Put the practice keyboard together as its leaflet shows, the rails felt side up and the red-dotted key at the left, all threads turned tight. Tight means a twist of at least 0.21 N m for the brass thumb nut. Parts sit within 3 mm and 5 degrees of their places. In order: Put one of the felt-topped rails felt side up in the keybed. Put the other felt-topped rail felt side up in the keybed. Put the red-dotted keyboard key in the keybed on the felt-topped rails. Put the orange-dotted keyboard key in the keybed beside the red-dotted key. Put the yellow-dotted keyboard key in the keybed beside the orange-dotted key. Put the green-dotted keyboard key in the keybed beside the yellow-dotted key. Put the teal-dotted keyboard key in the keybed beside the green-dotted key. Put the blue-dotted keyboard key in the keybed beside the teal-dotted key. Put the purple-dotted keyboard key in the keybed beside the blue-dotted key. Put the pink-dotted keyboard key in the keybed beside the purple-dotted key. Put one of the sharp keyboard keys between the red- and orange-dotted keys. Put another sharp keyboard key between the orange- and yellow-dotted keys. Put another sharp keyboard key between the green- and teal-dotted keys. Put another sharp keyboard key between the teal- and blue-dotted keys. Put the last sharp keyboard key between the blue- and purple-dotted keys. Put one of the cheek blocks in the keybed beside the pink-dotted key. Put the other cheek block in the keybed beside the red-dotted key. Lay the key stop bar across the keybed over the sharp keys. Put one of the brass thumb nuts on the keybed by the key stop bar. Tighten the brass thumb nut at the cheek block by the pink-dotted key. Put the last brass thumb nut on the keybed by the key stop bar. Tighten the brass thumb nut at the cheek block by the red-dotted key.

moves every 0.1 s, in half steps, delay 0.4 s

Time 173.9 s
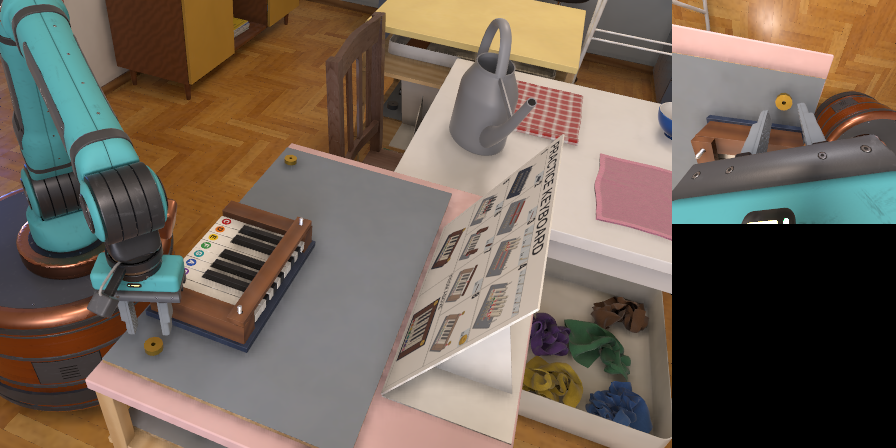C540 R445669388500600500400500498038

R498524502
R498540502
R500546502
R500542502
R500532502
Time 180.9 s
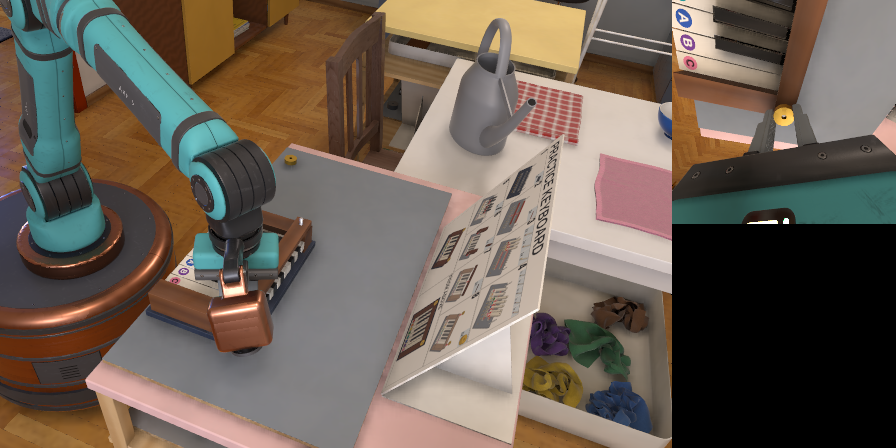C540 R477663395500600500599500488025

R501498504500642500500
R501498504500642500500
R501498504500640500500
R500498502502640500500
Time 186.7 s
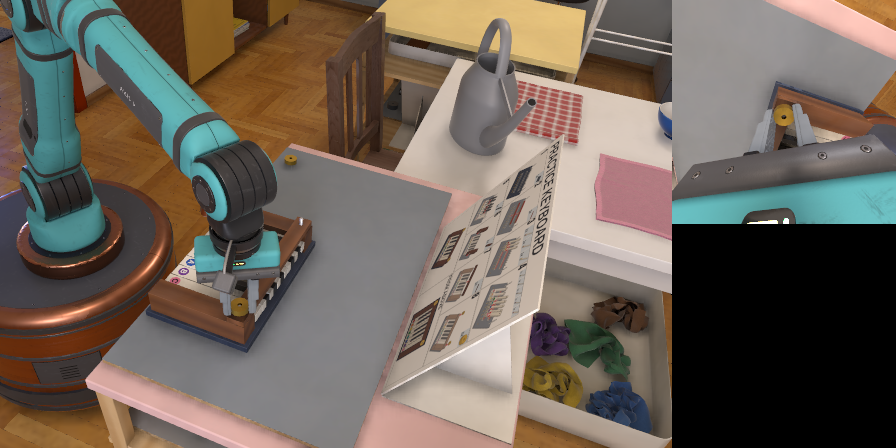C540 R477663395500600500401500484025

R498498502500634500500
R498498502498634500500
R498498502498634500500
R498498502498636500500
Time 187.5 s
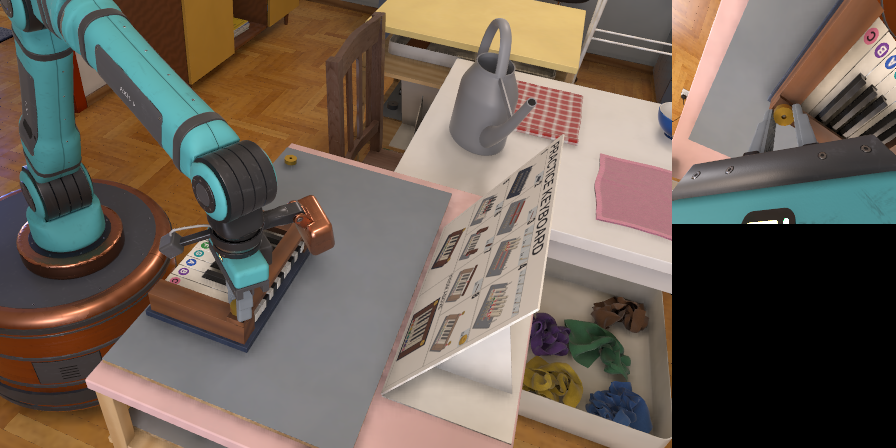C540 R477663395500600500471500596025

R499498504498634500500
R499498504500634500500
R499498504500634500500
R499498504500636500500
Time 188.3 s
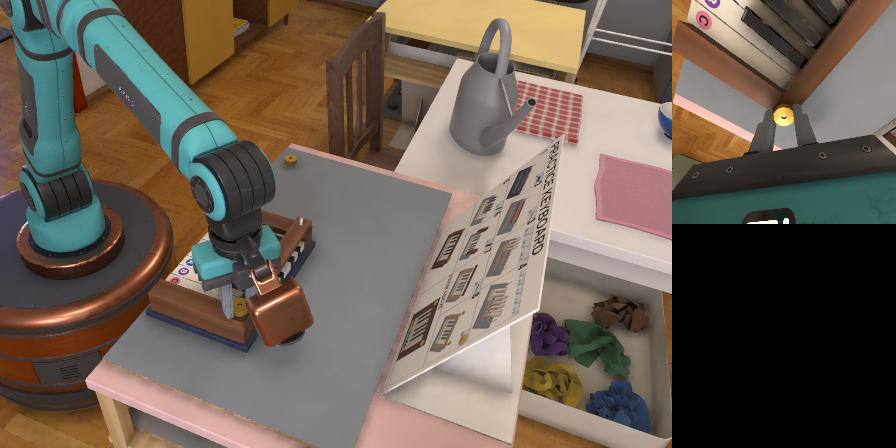C540 R477664394501600500596499529025

R501498504500634500500
R501498504500634500500
R501498504502634500500
R501498504502636500500
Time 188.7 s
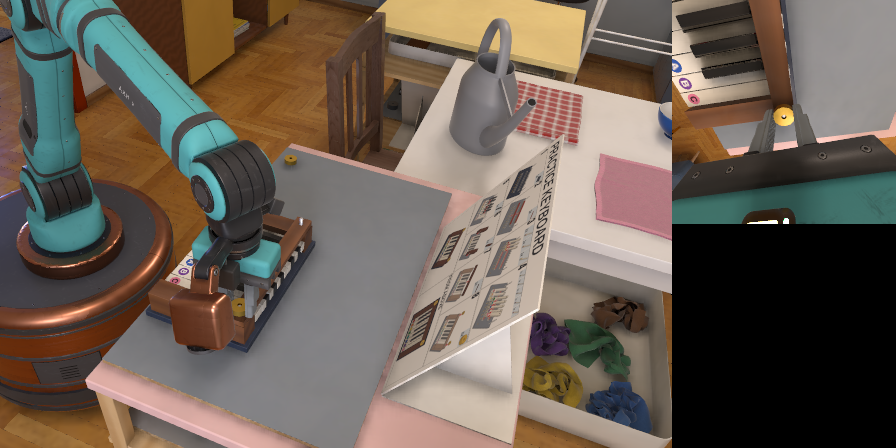C540 R477664394501600500588499452025

R501498504502636500500
R501498504502636500500
R501498504502636500500
R500498502502612500500
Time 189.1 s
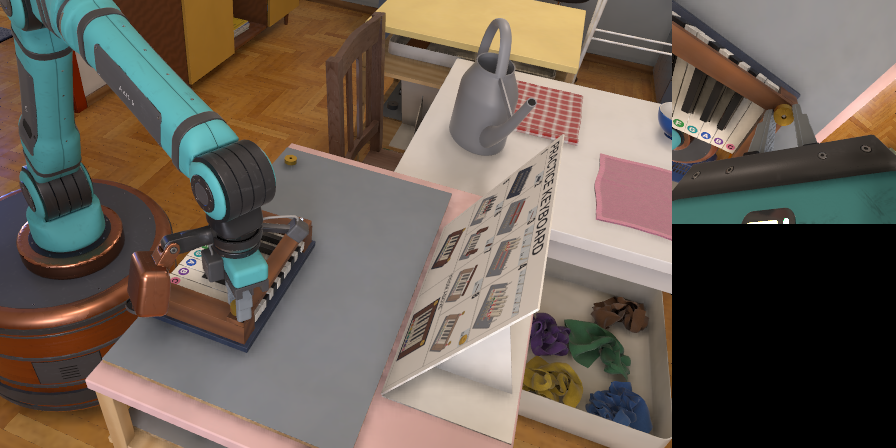C540 R477664395500600499529499404025

R500498502502570500500
hold
hold
hold
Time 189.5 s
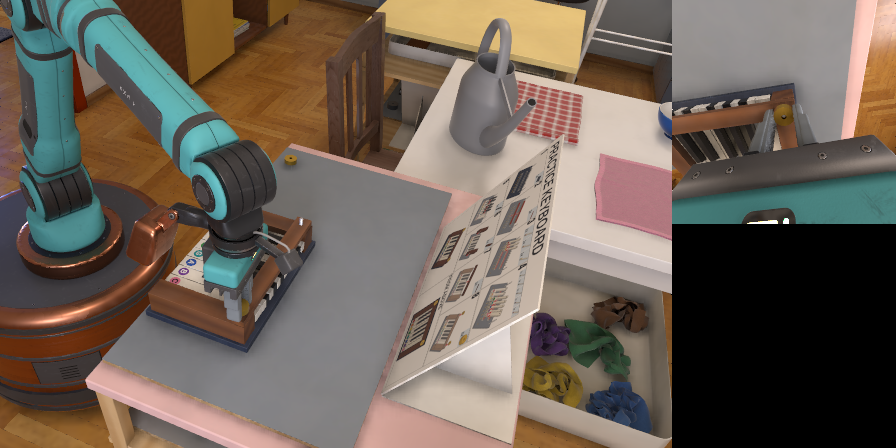C540 R477664395500600499454499411025

hold
R501498504500500500511
hold
hold
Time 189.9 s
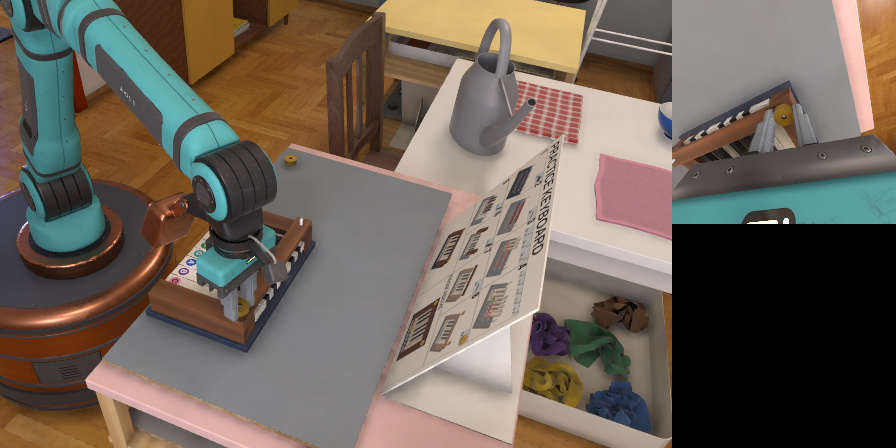C540 R477664395500600500443500418025

R498496502
R498496502500476498500
R498496502500434498500
R498496502500394500500
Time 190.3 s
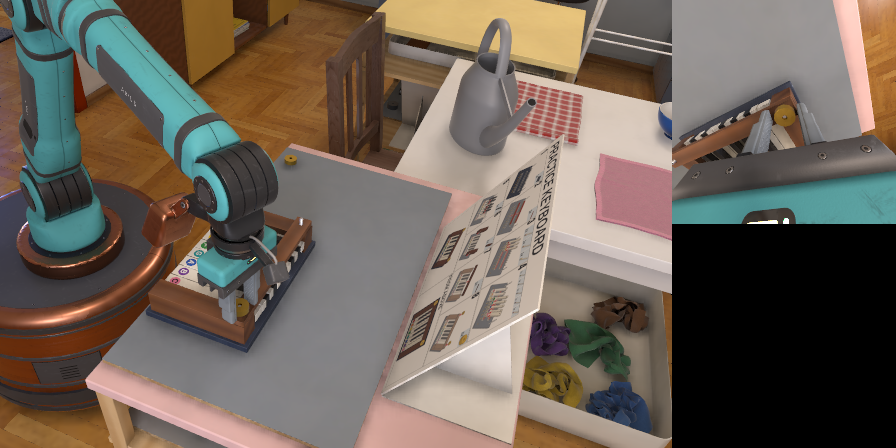C540 R477664395500600500443500418036

R498496502500372500500
R500496502500366500500
R500498502500364500500
R500496502498364500500
R498498502498364500500
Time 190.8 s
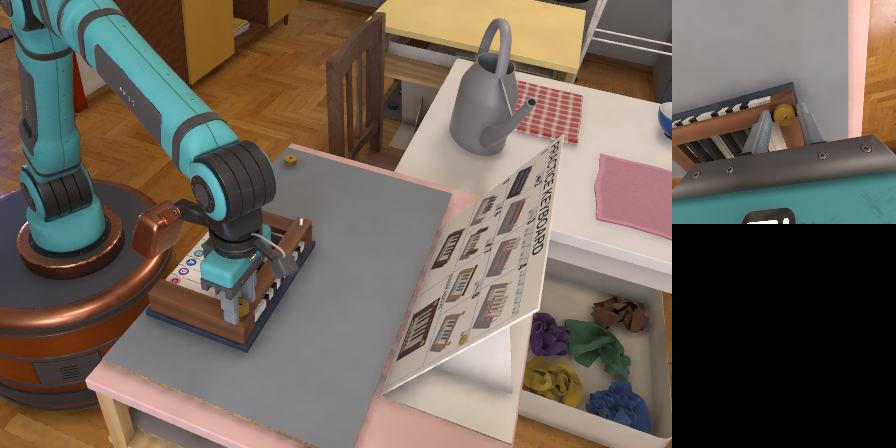C540 R477664395500600500477500403036

R498496502498366498500
R498496502500366498500
R498496502500366500500
R498498502500364500500
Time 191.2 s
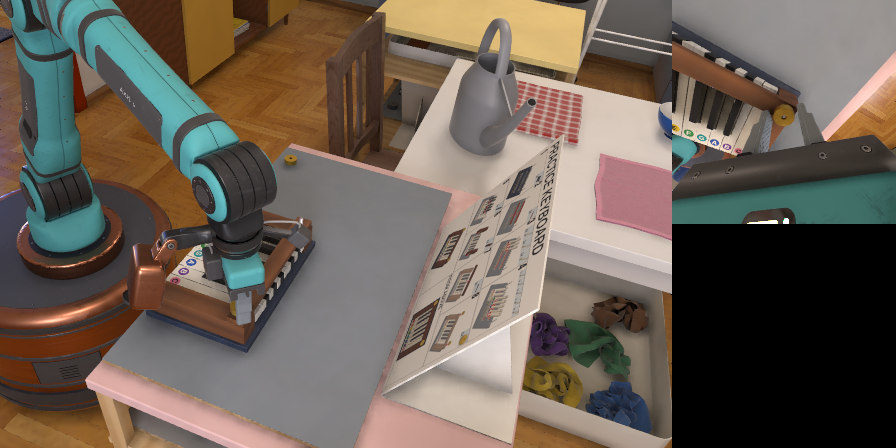C540 R477664395500600500553500415036

R500498502500364500500
R500498502500364498500
R500496502500366498500
R499496504500366498500
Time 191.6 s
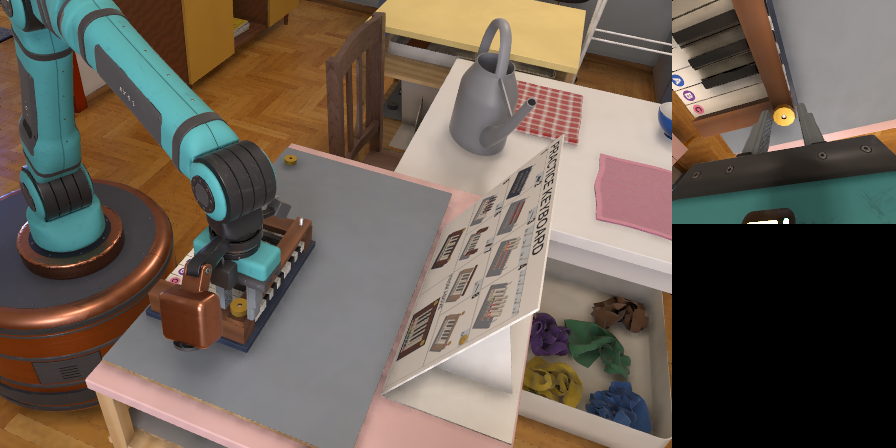C540 R477664395500600500599500487036

R499496504500366500500
R498498502500364500500
R498498502500364500500
R498498502500364500500
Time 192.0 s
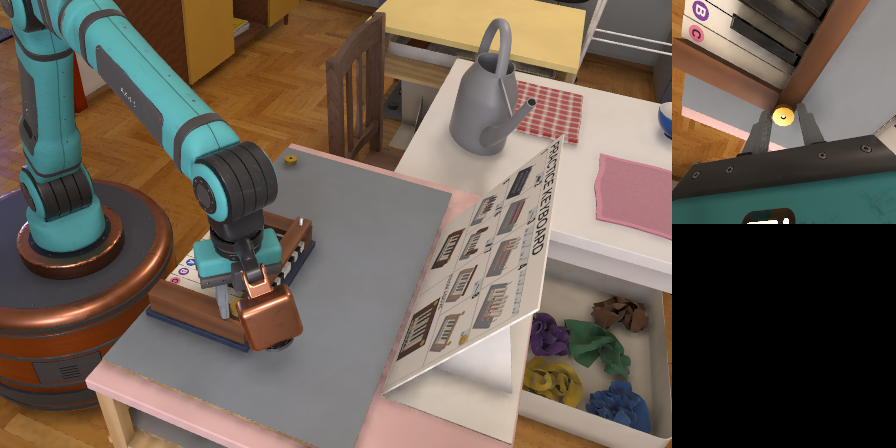C540 R477664395500600500585500553036

R498496502500366500500
R500496502500366500500
R500496502502366500500
R500496502502364500500
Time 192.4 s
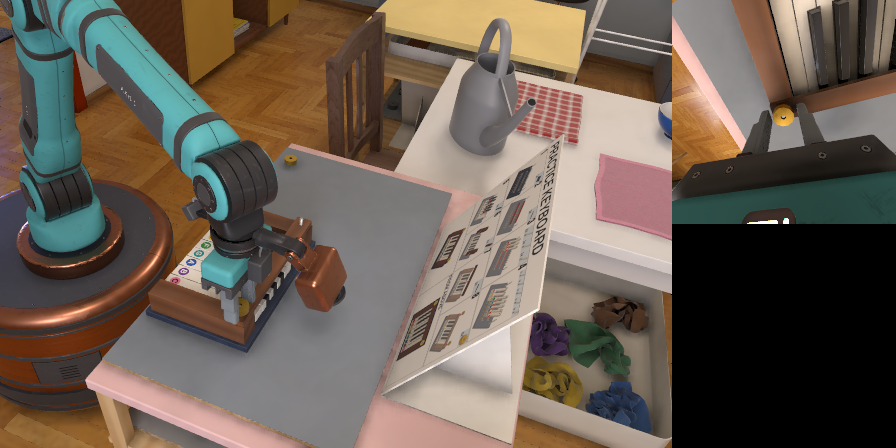C540 R477664395500600500522500597036

R498498502502364500500
R498498502500364500500
R498498502500366500500
R500496502500366500500
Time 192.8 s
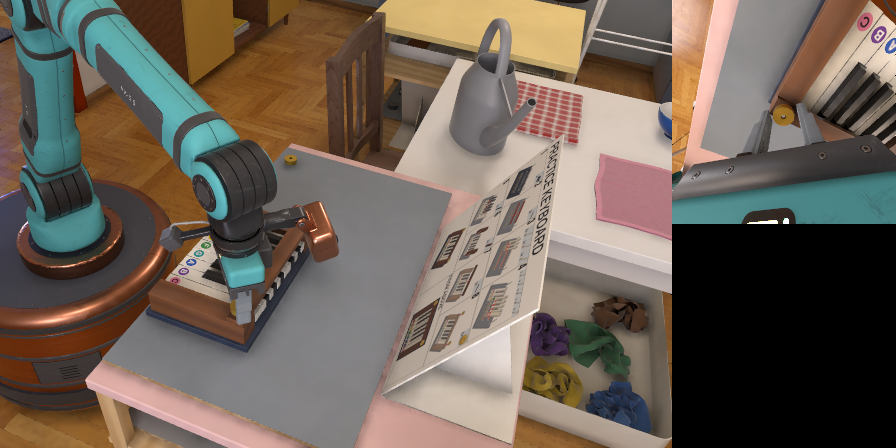C540 R477664395500600500447500585036

R500496502500388500500
R500496502500430500500
hold
hold
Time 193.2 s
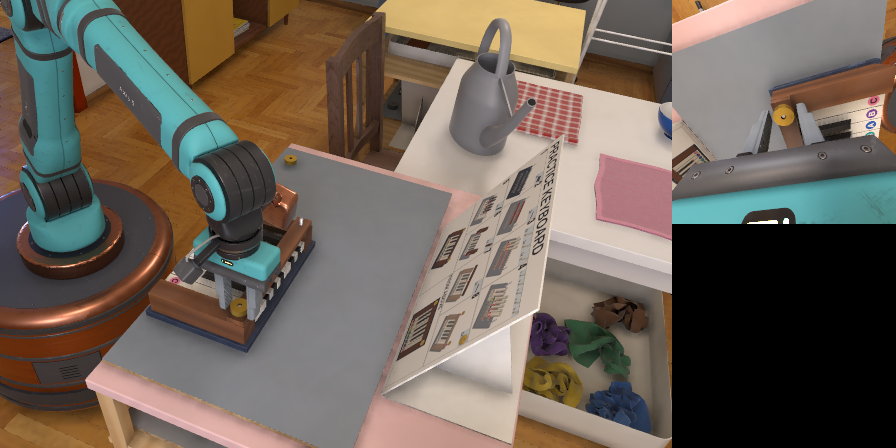C540 R477664395500600500403500523036

R498498502
hold
R498498502500500500464
hold
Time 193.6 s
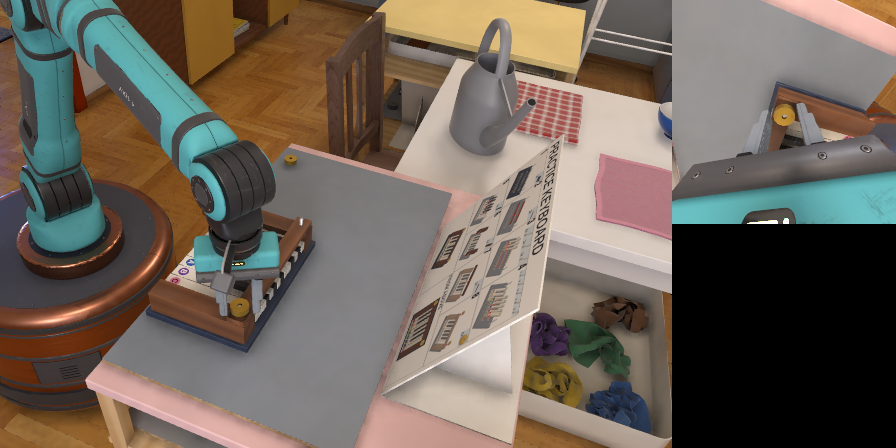C540 R477664395500600500402501482036

hold
hold
R500496502500508500500
R500496502500544500500
R500496502500586500500
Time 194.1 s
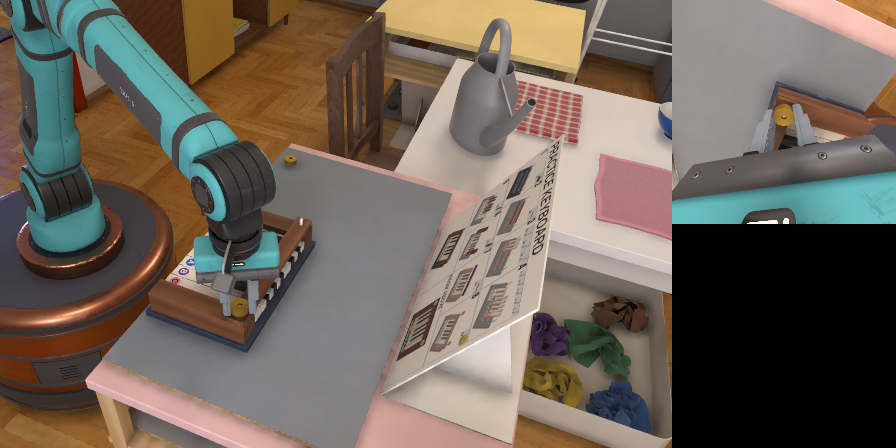C540 R477664395500600500402500482025

R500496502500618500500
R500496502500632500500
R498496502500634500500
R498496502500636500500
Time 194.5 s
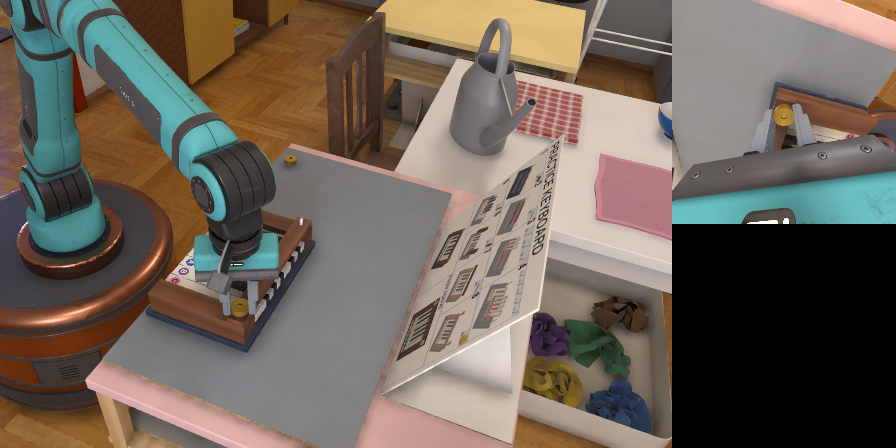C540 R477664395500600500400500502025

R498496502500636500500
R498496502500636500500
R498496502500634500500
R499496504500634500500
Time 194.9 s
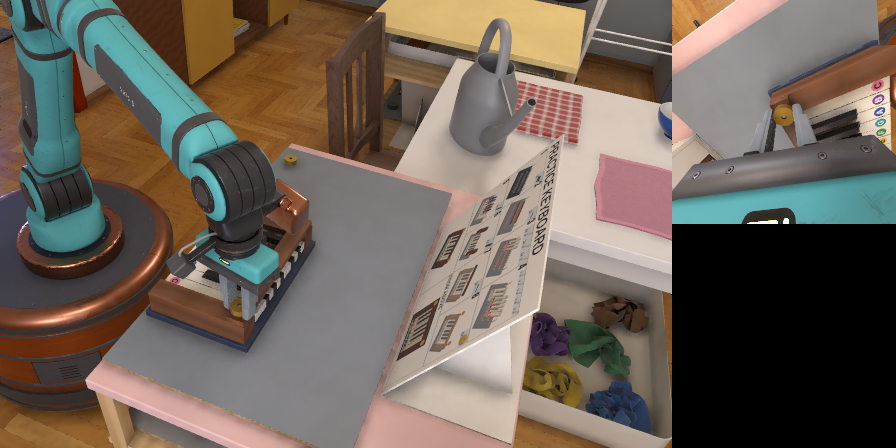C540 R477664395500600500430500571025

R499496504500634500500
R499496504500636500500
R499496504500636500500
R498496502500636500500
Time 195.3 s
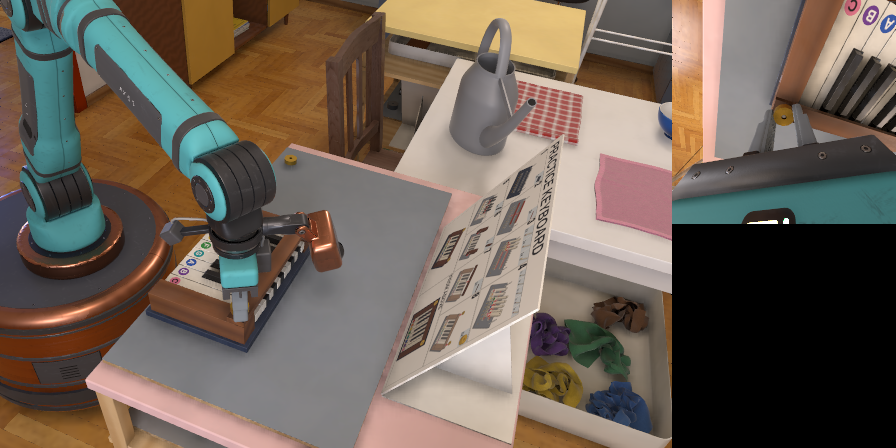C540 R477664395500600500500500600025

R498496502500636500500
R499496504500636500500
R499496504500634500500
R501496504500634500500
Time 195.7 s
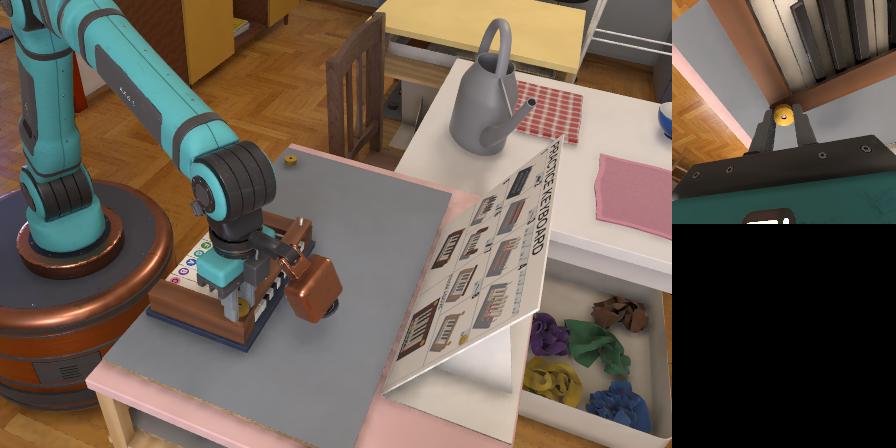C540 R477664395500600500578500563025

R501496504500634500500
R501496504500636500500
R499496504500636500500
R499496504500636500500
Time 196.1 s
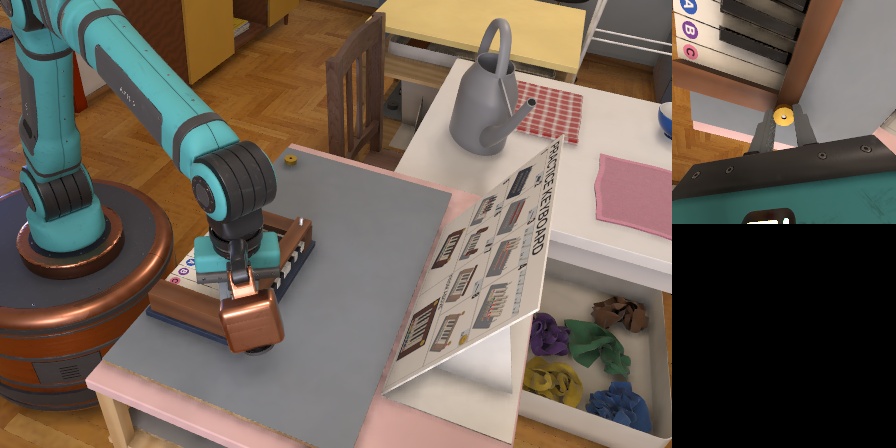C540 R477664394500600500600500500025

R499496504500634500500
R501496504500634500500
R501496504500634500500
R501496504500636500500
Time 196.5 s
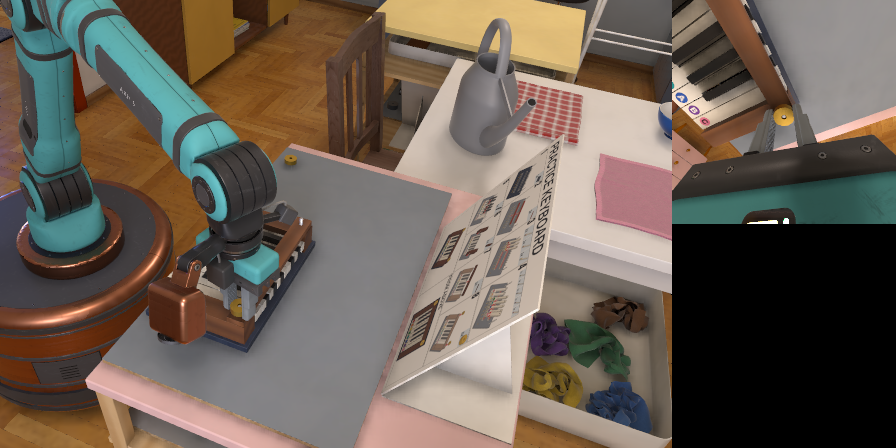C540 R477664395500600500563500422025

R500496502500636500500
R500496502500628500500
R500496502500592500500
hold
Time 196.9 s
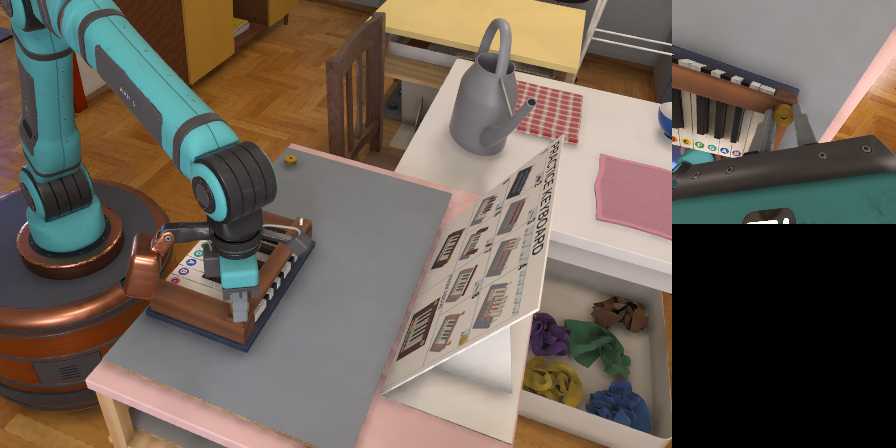C540 R477664395500600500500500400025

R500496502500516500500
hold
hold
hold
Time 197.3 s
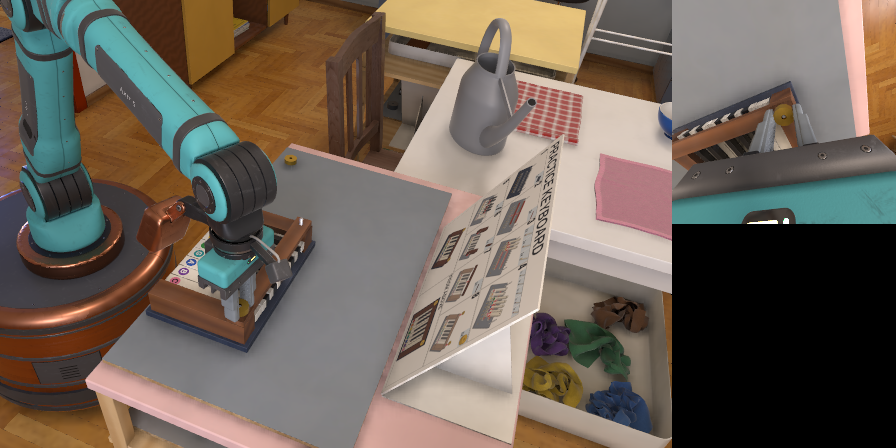C540 R477664395500600500443500418025

R501496504500500500511
hold
hold
R498498502
R498498502500476500500
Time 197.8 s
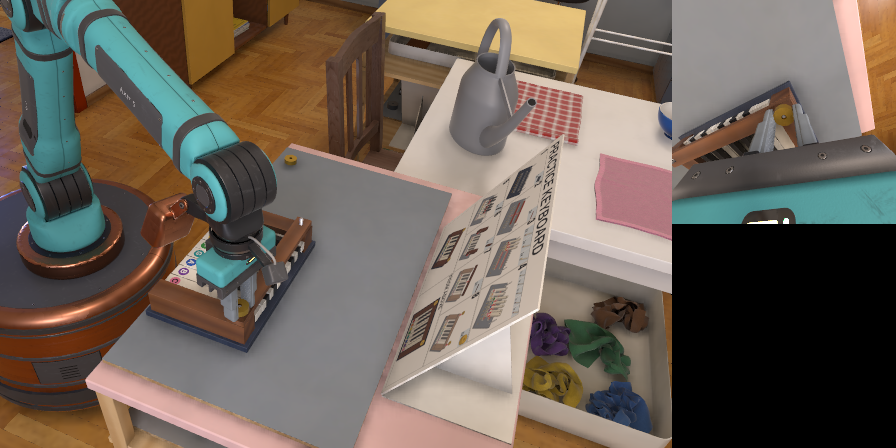C540 R477664395500600500442500418026

R498498502500434500500
R498496502500394500500
R500496502500372498500
R500496502500366498500
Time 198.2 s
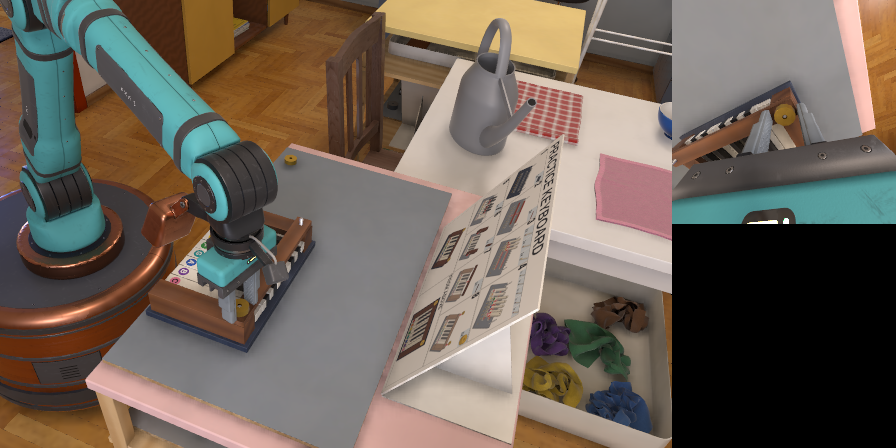C540 R477664395500600500444500417036

R500498502500364498500
R498498502498364500500
R498498502498364500500
R498496502498364500500
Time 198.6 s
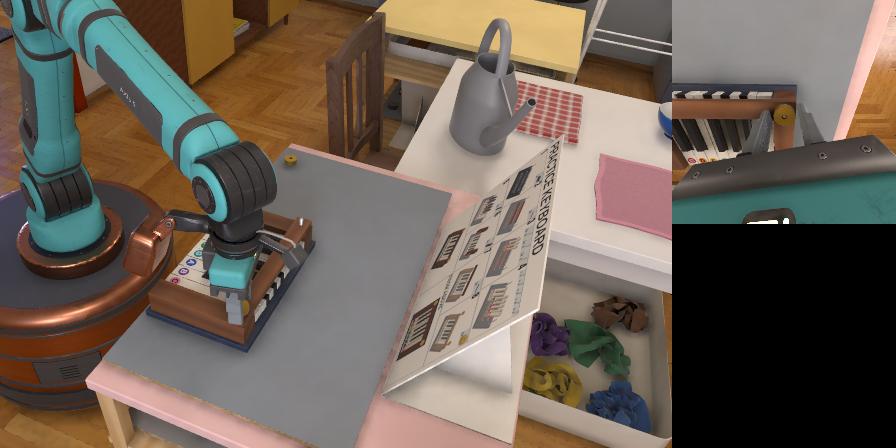C540 R477664395500600501516501401036

R498496502500366500500
R498496502500366498500
R498498502500366498500
R498496502500364498500
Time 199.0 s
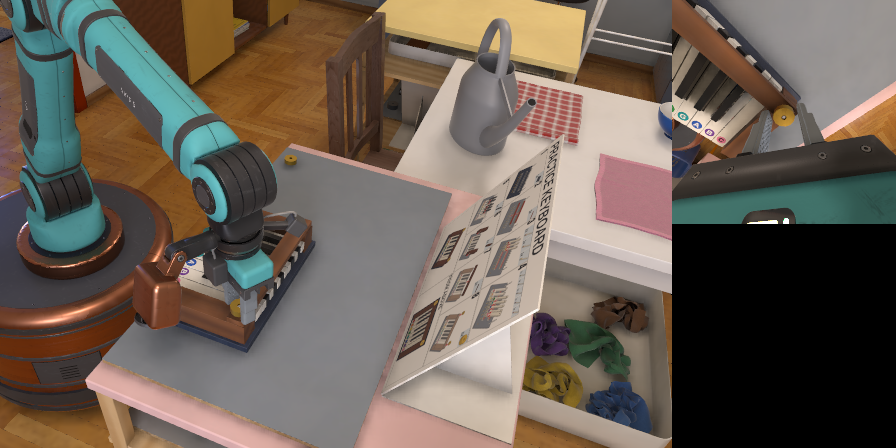C540 R477664395500600500581500442036

R500496502500364498500
R500498502500364500500
R500498502500366500500
R498498502500366500500
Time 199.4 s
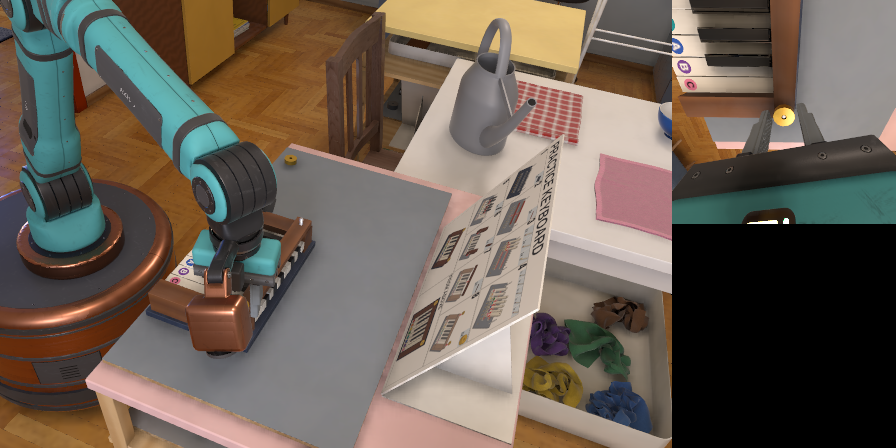C540 R477664395500600500600500507036

R498496502500366498500
R498496502500364498500
R498496502500364498500
R498498502500364500500
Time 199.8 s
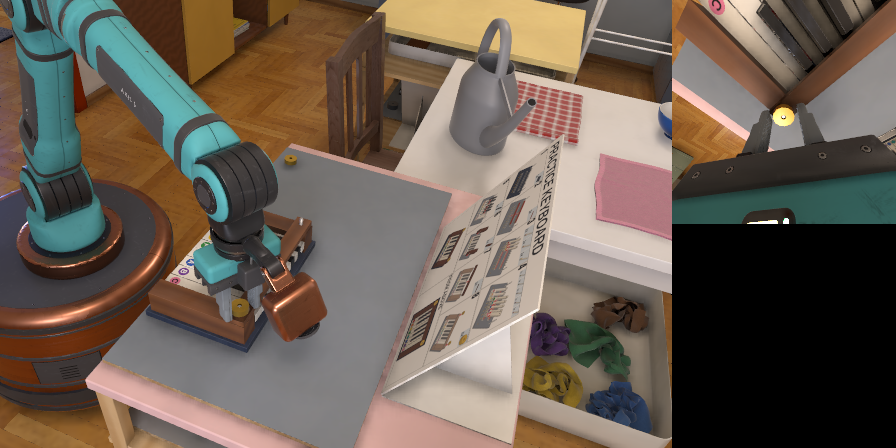C540 R477664395499600500566500575036

R500498502500366500500
R500498502500366500500
R500496502500366500500
R498496502500388500500
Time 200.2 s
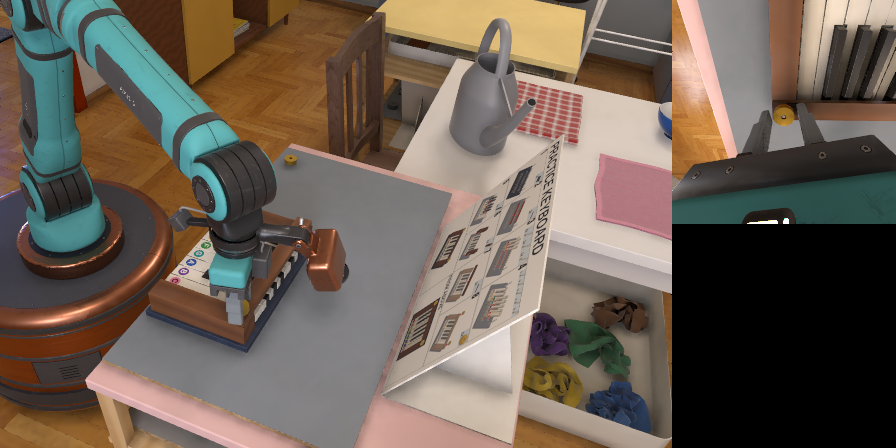C540 R477664395500600500483500599036

R498496502500430502500
hold
hold
hold
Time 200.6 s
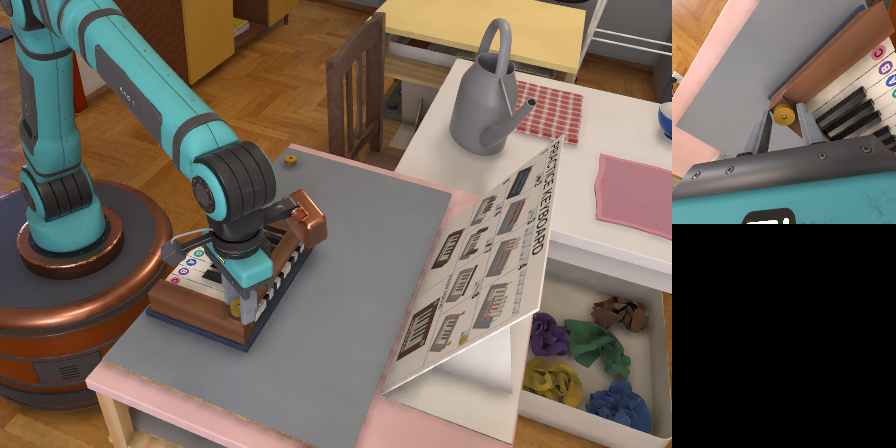C540 R477664395501600499426501567036

hold
R499498504500500500464
hold
hold
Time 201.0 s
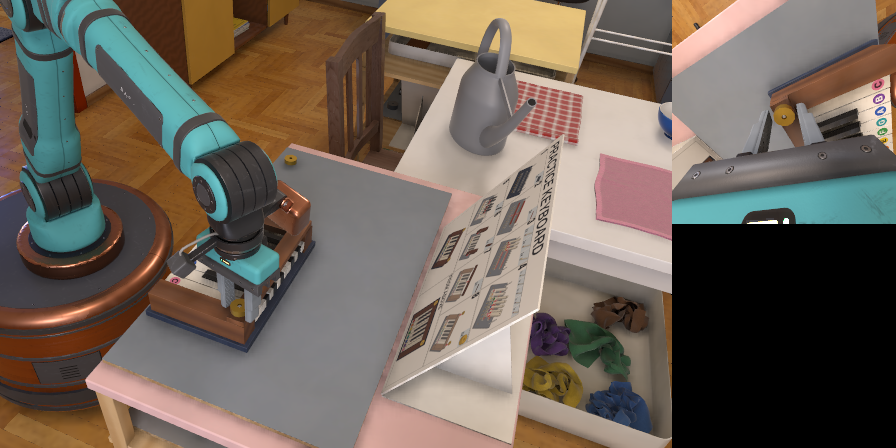C540 R477664395500600500418500557036

hold
R500496502500524500500
R498496502500566498500
R498496502500604498500
R498496502500626498500
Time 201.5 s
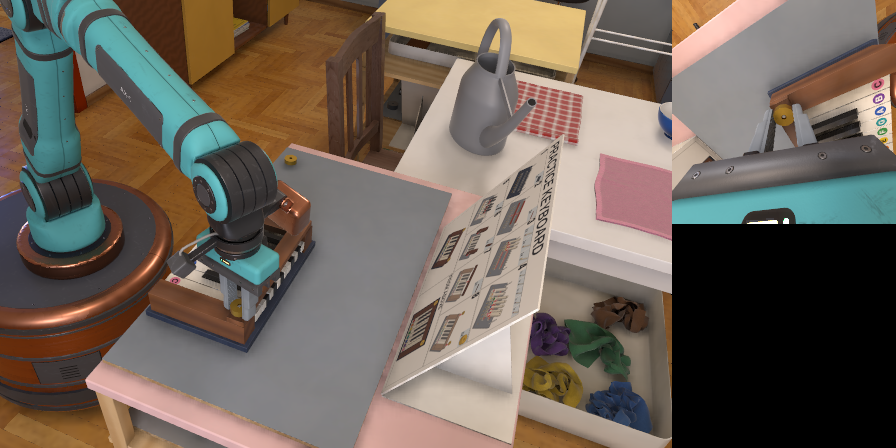C540 R477664395500600500418500557025

R498496502500634498500
R500496502500636500500
R500496502500636500500
R501496504500636500500
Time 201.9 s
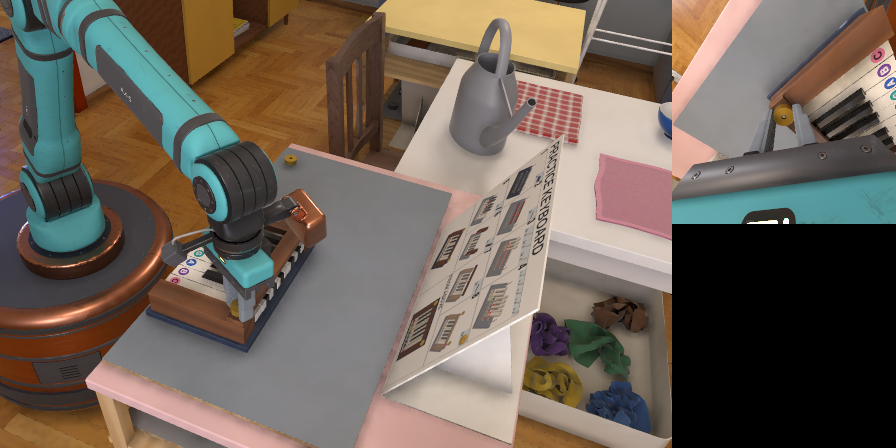C540 R477664395500600500453500588025

R499496504500634500500
R499496504500634500500
R498496502498634500500
R498496502498636500500
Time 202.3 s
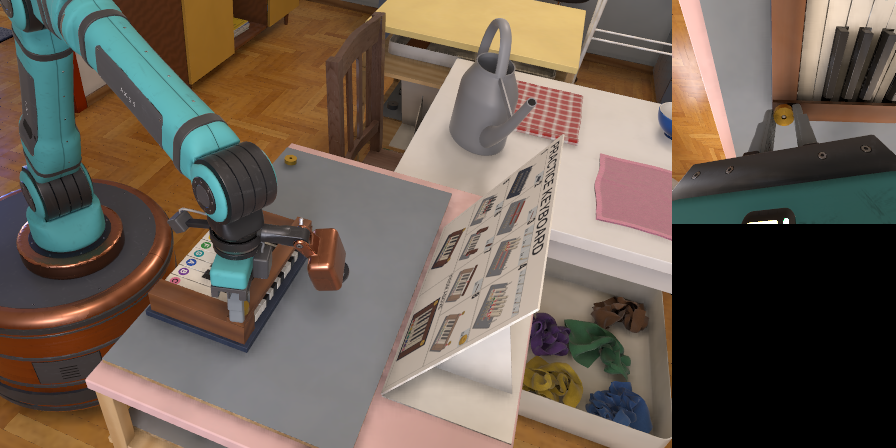C540 R477664395500600500530500596025

R498496502500636500500
R499496504500636500500
R499496504500634500500
R501496504500634500500
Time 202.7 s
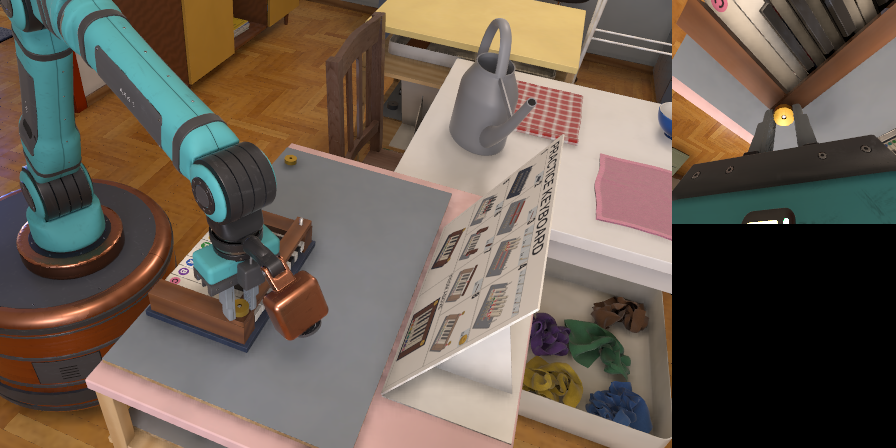C540 R477664395500600500588500547025

R501496504500634500500
R501496504500636500500
R501496504500636500500
R500496502500636500500
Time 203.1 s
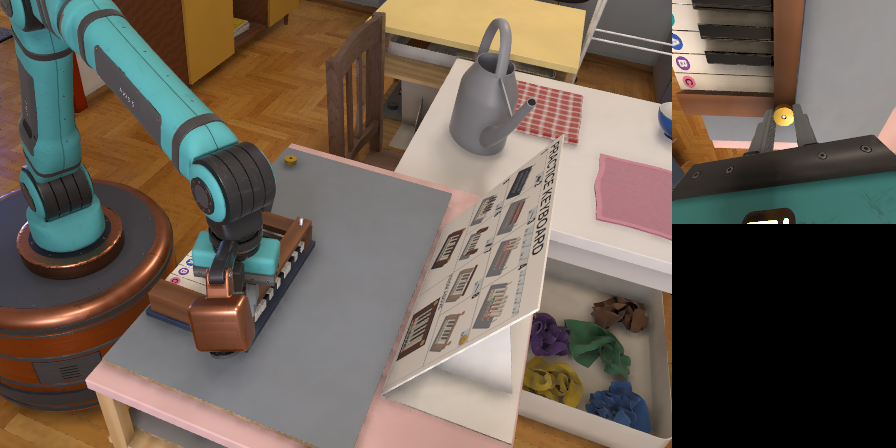C540 R477664395500600500596500471025

R500496502500634500500
R500496502500634500500
R501496504500634500500
R501496504500636500500
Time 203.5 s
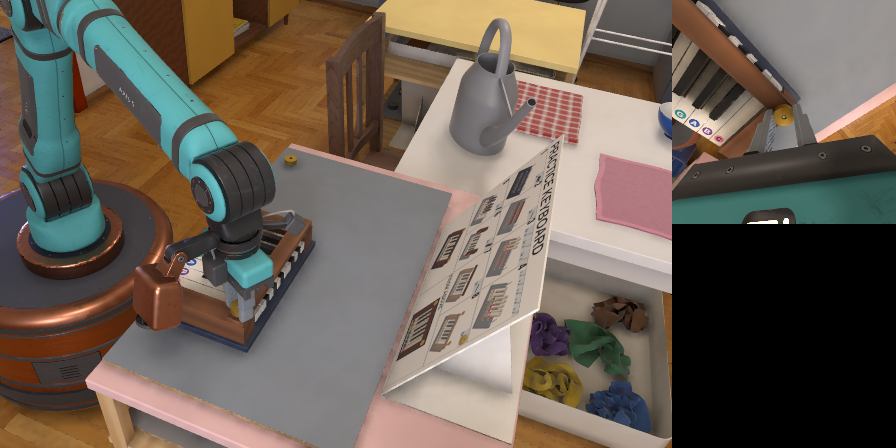C540 R477664395500600500538500407025

R501496504500612500500
R500496502502570500500
R500496502502530500500
hold
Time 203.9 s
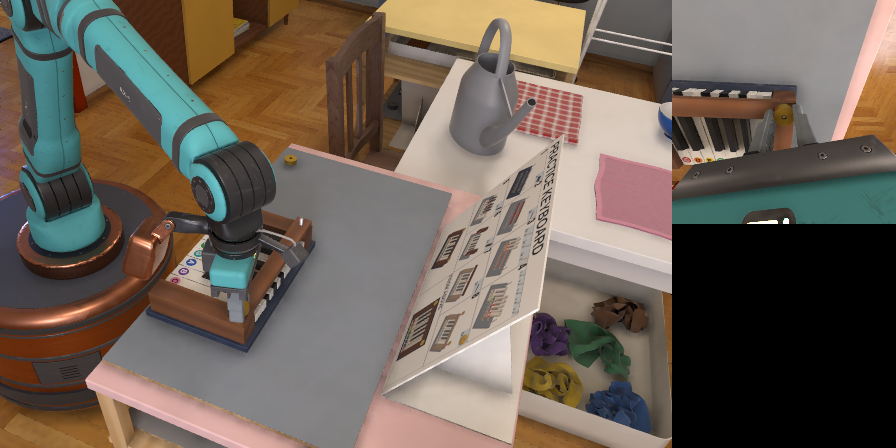C540 R477664395500600499471500404025

hold
hold
R501496504500500500511
hold
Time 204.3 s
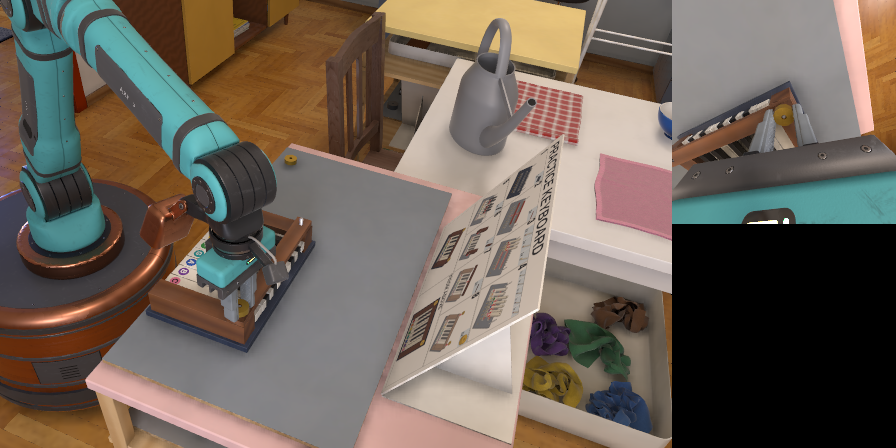C540 R477664395500600500443500418025

hold
R498498502
R498498502500492500500
R498498502500456500500
R498496502500414500500
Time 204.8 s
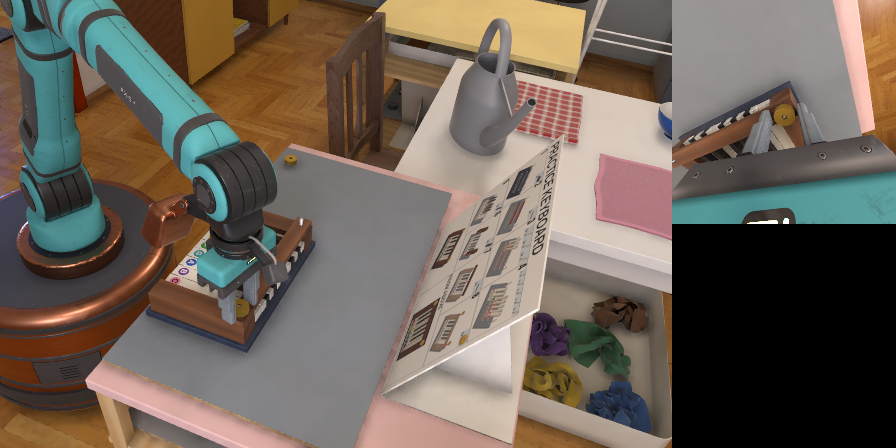C540 R477664395500600500443500418036

R500496502500380500500
R500496502500368500500
R500498502500364500500
R498498502500364500500
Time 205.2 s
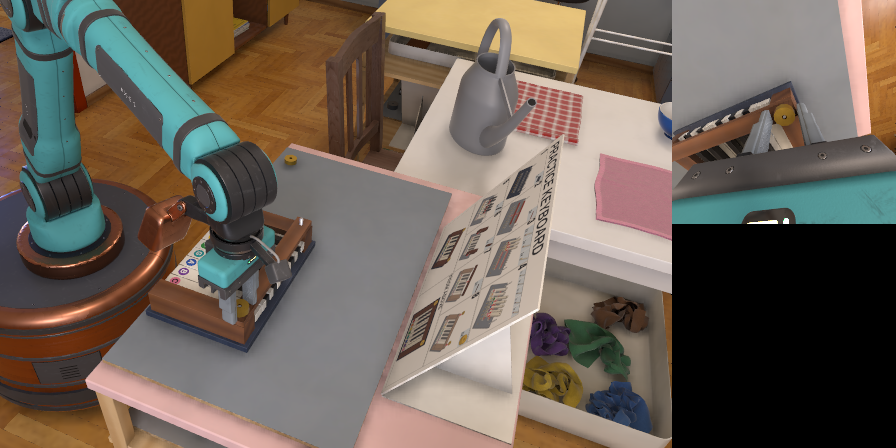C540 R477664395500600500460500408036

R498498502500364498500
R498496502500364498500
R498496502498366498500
R498496502498366500500
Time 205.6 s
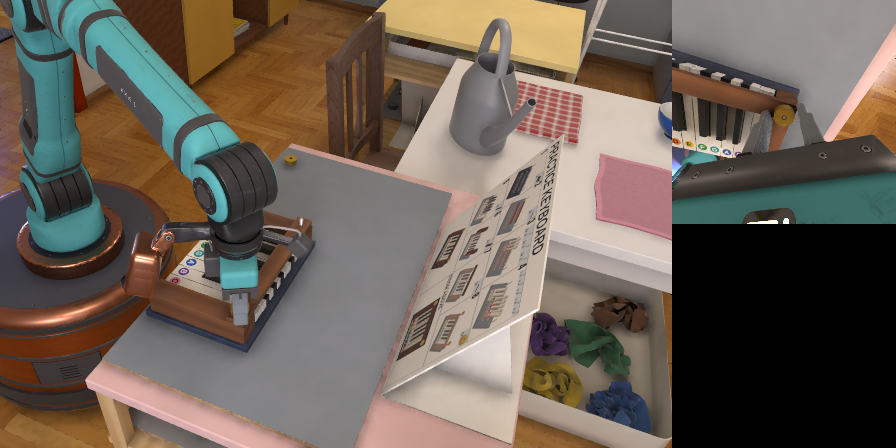C540 R477664395500600501545501411036

R498496502498366500500
R500498502500364500500
R500498502500364498500
R500498502500364498500
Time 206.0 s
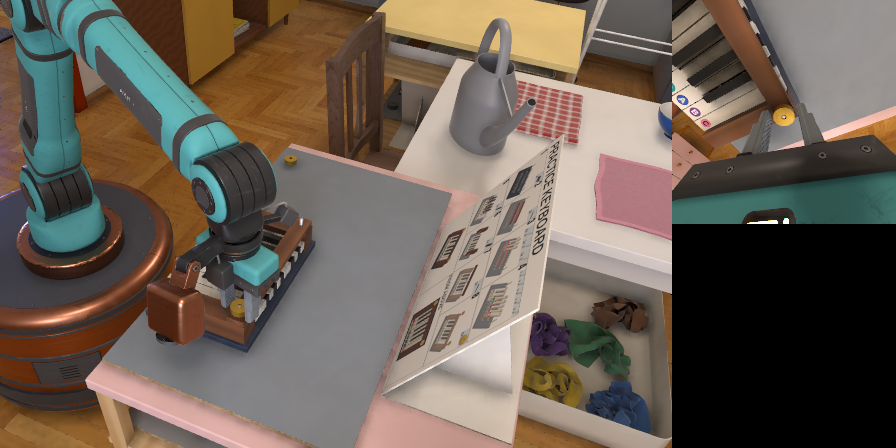C540 R477664395500600500591500459036

R499496504500366498500
R499496504500366500500
R498496502500366500500
R498498502500364500500
